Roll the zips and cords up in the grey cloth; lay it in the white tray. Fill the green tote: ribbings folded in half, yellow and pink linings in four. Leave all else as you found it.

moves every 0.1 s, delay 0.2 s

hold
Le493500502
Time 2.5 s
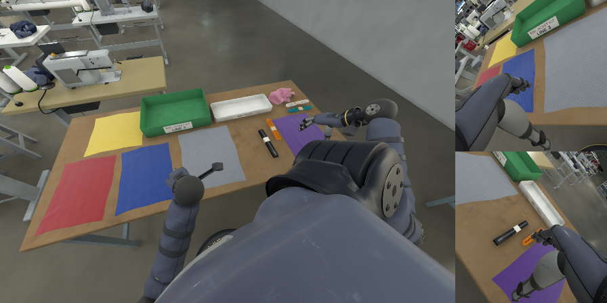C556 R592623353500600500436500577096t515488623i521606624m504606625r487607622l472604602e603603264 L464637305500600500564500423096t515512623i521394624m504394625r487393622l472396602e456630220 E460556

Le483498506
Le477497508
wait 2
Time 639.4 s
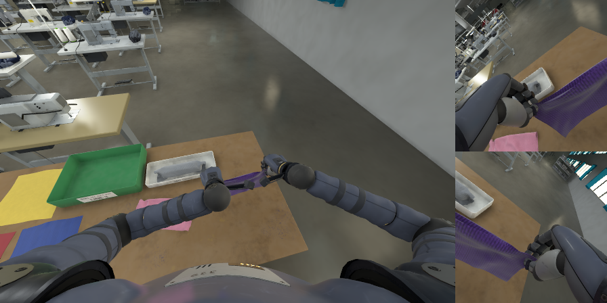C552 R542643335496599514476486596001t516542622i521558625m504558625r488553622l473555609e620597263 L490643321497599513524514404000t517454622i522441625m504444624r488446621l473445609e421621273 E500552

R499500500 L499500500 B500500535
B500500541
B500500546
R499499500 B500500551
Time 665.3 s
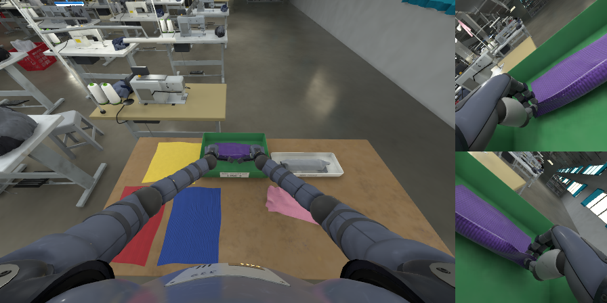C552 R538685386500596528500472596001t516542622i520559625m504557625r488553622l473555609e576616284 L484684387500596529500529404000t516453621i522441625m504444624r488446621l473445609e439613290 E500552

R500503495 L500504495499500500500
R500503495499500500500e504498501 L500504496499500500500
R500503496498500500500e504498501 L500503496499500500500
R500503496e501500500 L500503495499500500500
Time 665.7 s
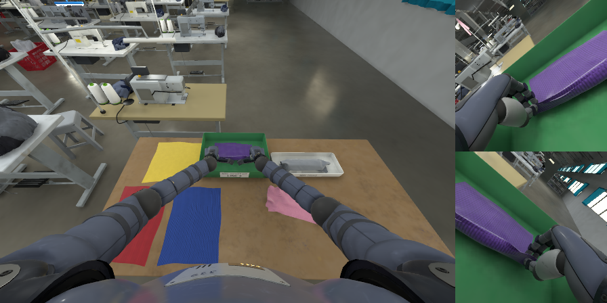C552 R538686384500596527500473596001t516542622i520559625m504557625r488553622l473555609e576616283 L484686385500596527501527404000t516453621i522441625m504444624r488446621l473445609e438614289 E500552

R500504496 L500504495499500500500
R500503495499500500500 L500503496499500500500
R500503495 L500503496498500500500
R500504496499500500500 L500503496
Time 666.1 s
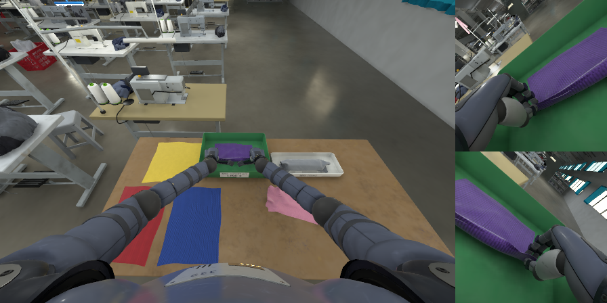C552 R538688382500597526500474597001t516542622i520559625m504557625r488553622l473555609e577616283 L484688383500597526501526403000t516453621i522441625m504444624r488446621l473445609e438615288 E500552

R500504497499500500500 L500503496
R500502498
hold
hold
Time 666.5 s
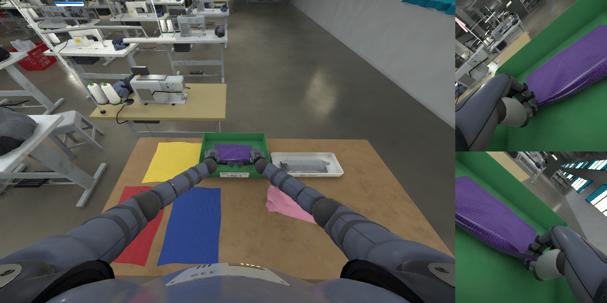C552 R538689381500597524500476597001t516542622i520559625m504557625r488553622l473555609e577616282 L484689382500597524501524403000t516453621i522440625m504444624r488446621l473445609e438615288 E500552

R500500499 L500501499
Rt501509497i500492498m500497499r500502500l499501500 Lt500495498i499509498m501500500r500498500l499498500
R500500499t500499500i501498499m500501500r500506500l499505500 L500501499t499505501i499503499m500497501r500495500l499494500
R500500499t499490502i501503500m500504500r500507499l500506500 L500500499t499513503i499498500m500494502r500492500l499492500
R500500498t499486502i500507500m500508500r500507499l500510500 L500500498t499517503i499494500m500491501r500492500l501492500
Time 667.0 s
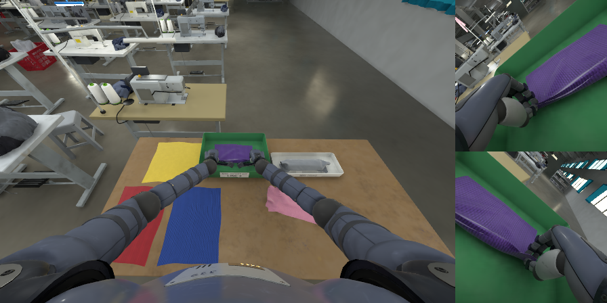C552 R538689381500597524500476597001t516542623i521558625m504558625r488555622l472557609e577617282 L484689381500597524501524403000t516455622i521441625m504444624r488445621l472443609e438615288 E500552

R500499498t499489502i500505501m500505501r500506500l500506500 L500499498t499513502i500495501m500496501r500495500l500496500
R501497499t500490500i500507500m500507500r500509501l500508500 L500497499t500511500i500493500m500493500r500492500l500493500
R500496500t500497500i500503500m500503500r500506501l500504500 L500496500t500503500i500498500m500498500r500497500l500496500
R500494500t500494500i500506500m500506500r500508500l500507500 L500494500t500506500i500494500m500493500r500493500l500493500
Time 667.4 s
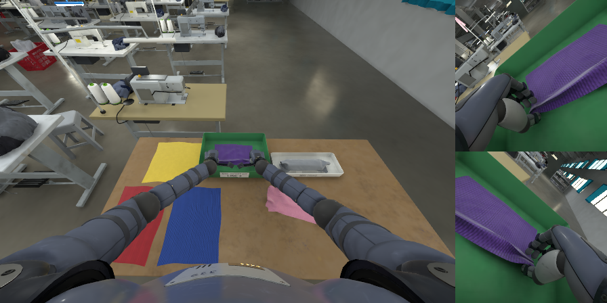C552 R538689380500597524500476597021t515529625i521564626m504565626r488563621l472566609e578617281 L484689381500597524501524403020t515471624i521436626m504436625r488436621l472435609e437616287 E500552

R500492500t500497500i500503500m500503500r500504500l500504500 L499492500t500503500i500497500m500497500r500497500l500497500
R500488500t500495500i500505500m500505500r500505500l500506500 L499488500t500506500i500494500m500494500r500494500l500494500e491496503
R499483500t500497500m500502500r500502500l500503500 L500483500t500503500i500497500m500498500r500498500l500497500
R500477500499500500500t500495500i500505500m500504500r500504500l500504500 L500477501499500500500t500505500i500495500m500495500r500495500l500495500
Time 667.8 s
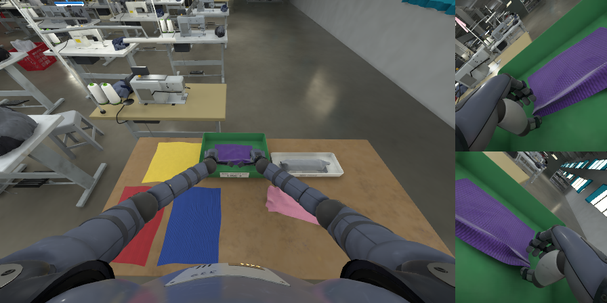C552 R538685380500597524500476597031t515524624i521570625m504570625r488571622l473572609e580616281 L483685381500597524501524403030t515476624i521431625m504430625r488430621l473428609e435615287 E500552

R500473500498500500500m500503500l500503500 L501473500498500500500m500497500
R500469499496500500500t500496500i500504500m500505500r500505500l500504500 L501468499496501500500t500505500i500495500m500495500r500495500l500496500
R500467497495500500500t500497500l500503500e517487508 L500466497495501500500i500497500m500497500l500497500
R500467495495500500500t501496500i500504500m500504500r500504500l500504500 L499467495495500500500t500504500i500496500m500496500r500496500l500496500
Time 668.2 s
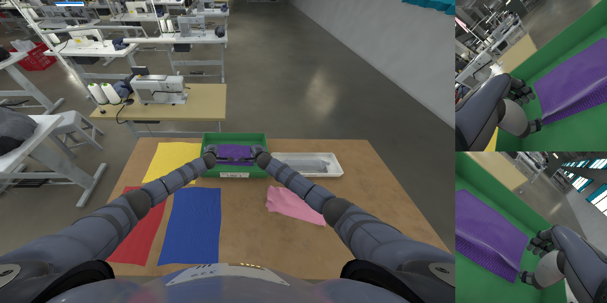C552 R538674380500598521500479598040t514519624i521575625m504574625r488575622l473577609e585613282 L484674381500598522500522402040t515481624i521426625m504426625r488425621l473423610e429613289 E500552

R500470492495499500500m500503500r500503500 L500471493495500500500t500503500i500497500m500497500l500497500
R500476492496500500500t500497500i500503500r500503500l500503500 L500477492496500500500t500503500i500497500m500497500r500497500l500497500e490492504
R500483492t500498500 L501483491e492494503
R499491495499500500500m500501500 L500491494499500500500e495497501
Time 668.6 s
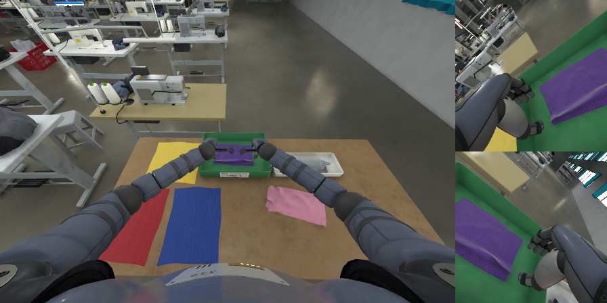C552 R538662377500599515500485599048t515516624i521578625m504579625r488579622l473581610e591609284 L484662378500599515500515401048t515485624i521422625m504421625r488421621l473419610e424609291 E500552

R500497498 L500497498499500500500e499500501
hold
hold
R497499495 L497499494
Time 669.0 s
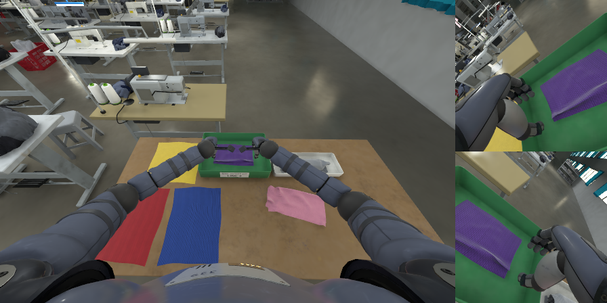C552 R538659375500599514500486599050t515515624i521579625m504579625r488580622l473582610e592608284 L484659376500599514500514401050t514486624i521421625m504420625r488420621l473418610e422609291 E500552

R493498487 L493498487
R489497479499500500500 L488497480
R485496474t500499500i500501500l500501500 L485497474499500500500i500499500r500499500l500499500
R481497469499500500500 L481498468
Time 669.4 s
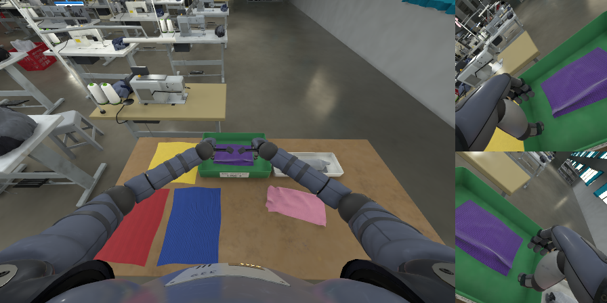C552 R535658369500599513500487599050t515514624i521579625m504579625r488580622l473582610e593609282 L480658370500599514500514401050t514486624i521421625m504420625r488420621l473418610e418610288 E500552

R479498465499500500500e499507490 L479498464498500500500
R477498463498500500500 L478498463
R477499463m500501500r500501500 L477499463498500500500t501501500m500499500e469496477
R476500463498500500500 L477500463e469494477
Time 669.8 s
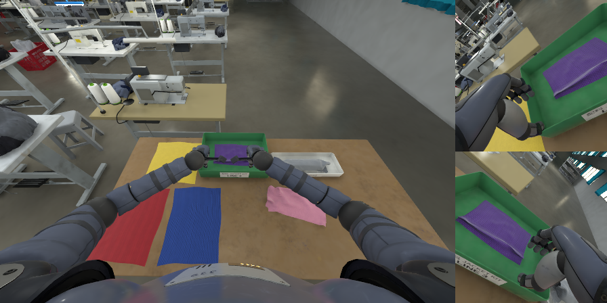C552 R527658356500599512500488599051t515514624i521580625m504579625r488580622l473583610e592613277 L472658357500599512500512401051t514486624i521420625m504420625r488419621l473417610e406611279 E500552

R476501464 L476500463498500500500e470492475
R474502464498500500500 L475502464e471490473
R473503465 L474504465498500500500e472488473
R473506466498499500500 L473506466e472486473
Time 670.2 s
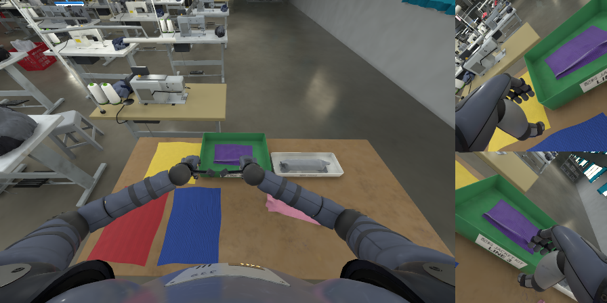C552 R516658341500599510500490599051t515514624i521580625m504580625r488581622l473583610e588618273 L462658341500599510500510401052t515487624i521420625m504420625r488419621l473417610e393607268 E500552

R473508467 L473508467498500500500
R473509468498500500500 L473510467
R473511468 L474511467498500500500
R475513467498500500500e481510489 L474512466
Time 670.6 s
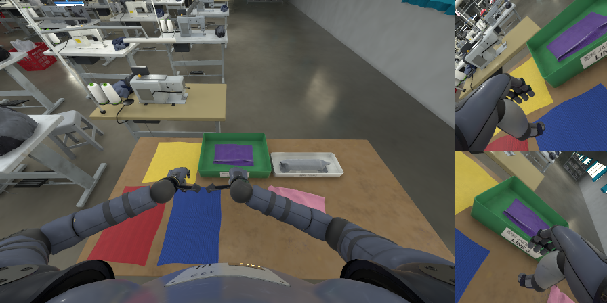C552 R505661326500600508500492600051t515514624i521580625m504580625r488581622l473583610e580623268 L450661326500600508500508400052t515487624i521420625m504420625r488419621l473417610e382601256 E500552

R476515466e483509488 L476514466498500500500
R480517467499500500500 L479518466498500500500
R483520467498500500500 L482521467498500500500
R486524470 L486524470
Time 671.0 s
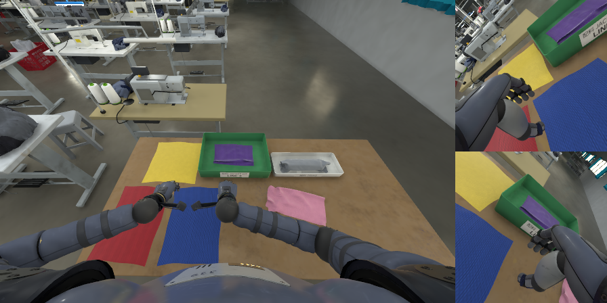C552 R495667312500600506500494600051t515514624i521580625m504580625r488581622l473583610e573627262 L440667312500600506500506400052t515487624i521420625m504420625r488419621l473417610e374593246 E500552

R489526475 L490525475
R493524480 L493524480499500500500
R495520484499500500500e497502493 L495521484
R497516489 L497516489
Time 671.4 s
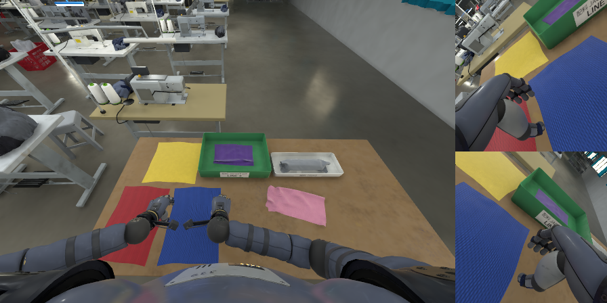C552 R489678300500600504500496600051t515514624i521580625m504580625r488581622l473583610e569630255 L435678300500600504500504400052t515487624i521420625m504420625r488419621l473417610e373591240 E500552

R498511493 L498511492
R499506496 L499506496e500500502
Le500500504
hold
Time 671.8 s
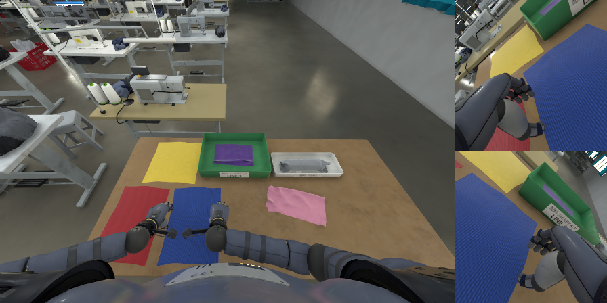C552 R488682297500600504500496600051t515514624i521580625m504580625r488581622l473583610e568631254 L434683297500600504500504400052t515487624i521420625m504420625r488419621l473417610e373592238 E500552

L501500500499500500500
hold
hold
R500503500 L500503500
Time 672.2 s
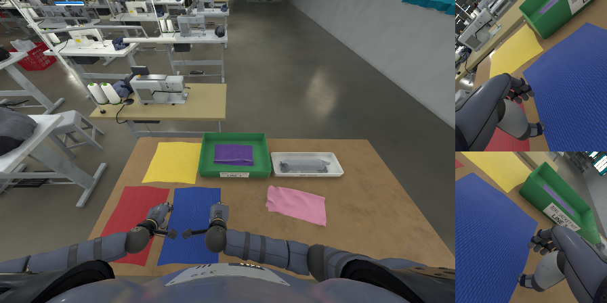C552 R488682297500600504500496600051t515514624i521580625m504580625r488581622l473583610e568631253 L434682297500600503500503400052t515487624i521420625m504420625r488419621l473417610e373592239 E500552

R500508500 L500508500
R500512499 L501512499
R501515499 L501514499
R501515499 L501514499
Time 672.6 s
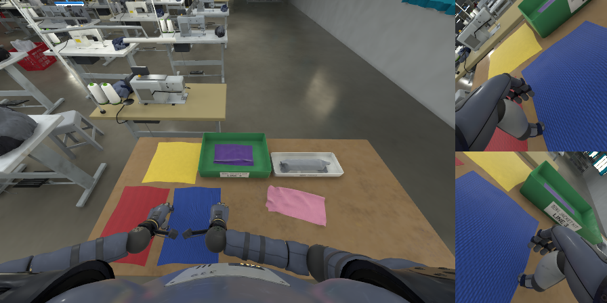C552 R488686297500600503500497600051t515514624i521580625m504580625r488581622l473583610e568631253 L434686297500600503500503400052t515487624i521420625m504420625r488419621l473417610e374594238 E500552

R500514500 L500514499
R500511500 L500511500
R500508500 L500508500
hold
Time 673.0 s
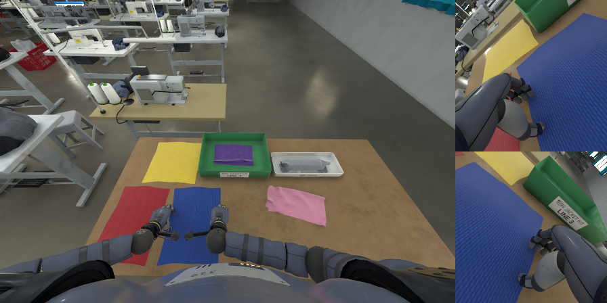C552 R489691297500600504500496600051t515514624i521580625m504580625r488581622l473583610e567631252 L434691297500600503500503400052t515487624i521420625m504420625r488419621l473417610e376597238 E500552

L499503500
hold
Rt501499500
hold
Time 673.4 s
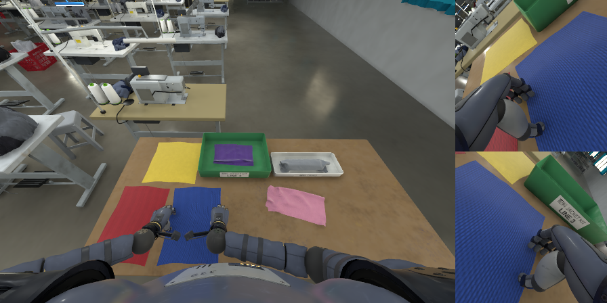C552 R488692297500600503500497600051t514514624i521580625m504580625r488581622l473583610e567631252 L434692297500600503500503400052t515487624i521420625m504420625r488419621l473417610e376598238 E500552

Lt500499501
Rt501499501 L499502500
Rt501498501
R500503500t501500500r500496500l500497500 L499502500r500503500l500503500
Rt501505500i500497500m500498500r500494500l500494500 Lt500494499i500503500m500502500r500506500l500506500
R501503500t501500500i499500500m500499500r500498500l500498500 Lt500498500i500502500r500501500l500501500
Rt501505500i500498500m500499500r500497500l500496500 Lt500495499i500503500r500504500l500504500
